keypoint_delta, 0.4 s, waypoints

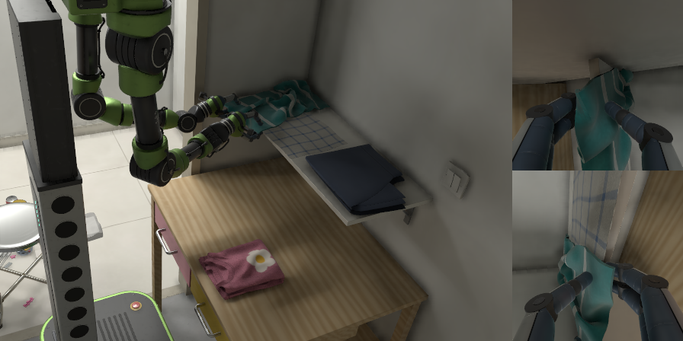R 113 1016 1701, 71 39 58, -18 90 -40, 13, tips 0 -15 145, 12 15 146, -12 14 146. L 24 1018 1845, 67 31 68, 41 -91 1, 17, tips 0 17 145, 12 -17 147, -12 -17 146. Base. Camera 2104, 6 58 81, 99 -10 0

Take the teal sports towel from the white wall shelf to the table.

R499501499499512494502492502t500506501i500494501m500493501 L498501501495512500505489499t500494500i500508500m500507500
